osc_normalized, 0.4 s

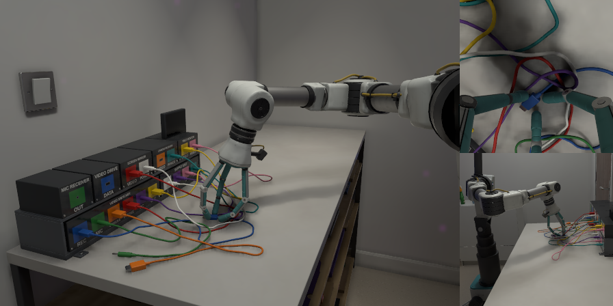R 559 -225 14, 30 8 -95, -45 89 -7, 24, tips 0 -19 200, 13 9 197, -17 10 199. Base. Camera 199 549 393, 37 -89 -25, -93 -38 -1

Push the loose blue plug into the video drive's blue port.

[-0.003, 0.001, -0.019, -0.003, 0.010, 0.001, 0.79, 0.000, -0.022, 0.000, -0.013, -0.013, 0.004, 0.020, -0.017, 0.000, 0.000, 0.000, 0.000]
